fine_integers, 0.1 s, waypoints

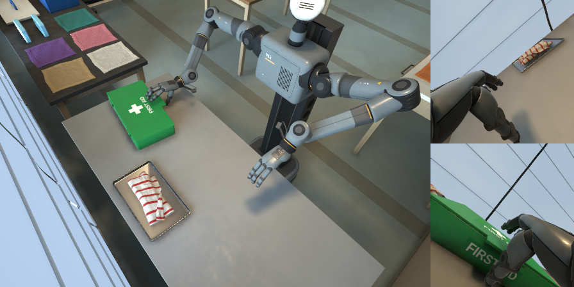R 559 -399 76, 67 -8 -74, 73 -8 67, 96, tips 16 -13 122, 29 106 124, 6 108 125, -18 106 121. L 499 296 182, 20 -1 -98, -98 2 -20, 96, tips 17 13 122, 29 -106 123, 6 -107 125, -18 -107 121. Base. Camera 1020 594 1106, -40 -45 -80, -77 64 3
55871,-39934,7611,18737,16742,6483,9600,1646,-1264,12191,2901,10553,12366,560,10754,12466,-1793,10626,12075,49933,29593,18228,-20958,21405,-2217,9600,1669,1294,12171,2911,-10644,12327,560,-10712,12459,-1797,-10671,12067,0,0,0

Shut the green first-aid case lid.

54232,-39707,7634,18767,16772,6464,9600,1661,-1263,12200,2864,10590,12361,560,10774,12384,-1840,10660,12063,49907,29535,18257,-20865,21491,-2214,9600,1685,1292,12174,2956,-10648,12365,560,-10736,12455,-1835,-10708,12055,5,0,-4
